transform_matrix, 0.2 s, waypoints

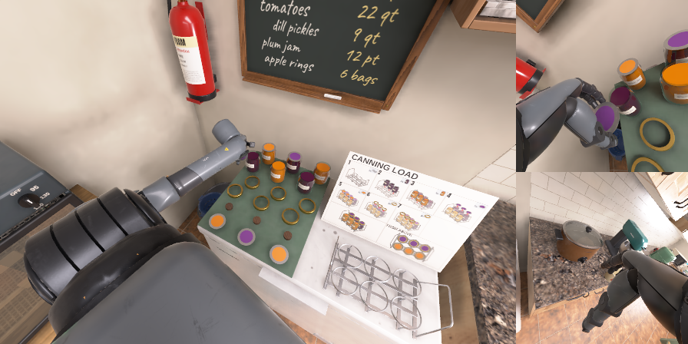R 429 -499 443, 2 -1 -100, 82 -57 2, 96, tips 17 -13 122, 29 106 123, 6 107 125, -18 107 121. L 537 514 148, -1 2 -100, -86 -51 0, 64, tips 17 -4 124, 27 -84 125, 6 -84 125, -13 -40 64. Base. Camera 110 51 740, 51 43 -75, 65 -76 0
right matrix: 0.574 0.818 0.019 0.429 0.819 -0.574 -0.014 -0.499 0.000 0.023 -1.000 0.443; gripper: 0.096; thumb: 0.017 -0.013 0.122; index: 0.029 0.106 0.123; middle: 0.006 0.107 0.125; ring: -0.018 0.107 0.121
left matrix: 0.514 -0.858 -0.012 0.537 -0.857 -0.514 0.017 0.514 -0.021 0.002 -1.000 0.148; gripper: 0.064; thumb: 0.017 -0.004 0.124; index: 0.027 -0.084 0.125; middle: 0.006 -0.084 0.125; ring: -0.013 -0.040 0.064
base: 0.000 0.000 0.000

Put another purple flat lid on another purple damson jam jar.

right matrix: 0.574 0.818 0.018 0.429 0.819 -0.574 -0.014 -0.499 -0.001 0.023 -1.000 0.443
left matrix: 0.325 -0.946 -0.004 0.575 -0.946 -0.325 0.012 0.533 -0.013 -0.001 -1.000 0.158; gripper: 0.062; thumb: 0.017 -0.005 0.124; middle: 0.006 -0.083 0.125; ring: -0.013 -0.041 0.065
